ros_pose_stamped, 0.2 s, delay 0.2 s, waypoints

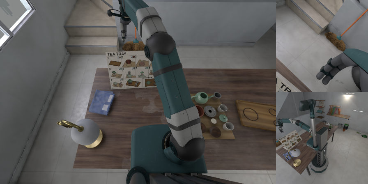R 699 268 358, -33 8 -94, 94 9 -33, 36, tips 15 21 124, 21 72 125, 4 72 125. Base. Head 0 60. Camera 7 173 848, 50 0 -87, 0 -100 0
pose: {position: {x: 0.6988, y: 0.2683, z: 0.3577}, orientation: {x: -0.671, y: -0.721, z: 0.086, w: 0.150}}
gripper: {position: 0.0355}
thumb: {thumb_x: 0.0154, thumb_y: 0.0215, thumb_z: 0.1239}
index: {index_x: 0.0213, index_y: 0.0718, index_z: 0.1252}
middle: {middle_x: 0.0042, middle_y: 0.0722, middle_z: 0.1250}
base: {forward: 0.0000, left: 0.0000, turn_left: 0.000}
head: {pan: 0.002, tilt: 1.047}

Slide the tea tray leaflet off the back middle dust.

pose: {position: {x: 0.7036, y: 0.2684, z: 0.3114}, orientation: {x: -0.670, y: -0.722, z: 0.084, w: 0.149}}
gripper: {position: 0.0351}
thumb: {thumb_x: 0.0156, thumb_y: 0.0213, thumb_z: 0.1239}
index: {index_x: 0.0213, index_y: 0.0722, index_z: 0.1251}
middle: {middle_x: 0.0044, middle_y: 0.0724, middle_z: 0.1249}
base: {forward: 0.0002, left: 0.0000, turn_left: 0.001}
head: {pan: 0.011, tilt: 1.044}
